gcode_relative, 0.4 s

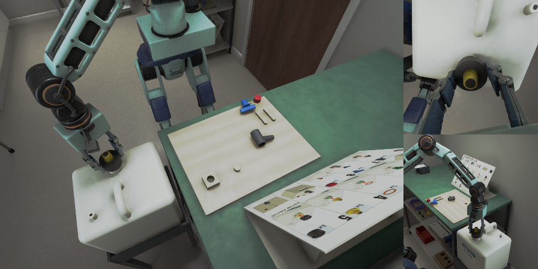R 440 -350 51, 1 0 -100, 46 -89 0, 57. Base. Camera 842 -203 597, -54 21 -81, 40 92 -3

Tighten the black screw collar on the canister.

G91 G1 X0.8 Y-0.2 Z-1.4 A0.2 B0.5 C-43.6 S47.1
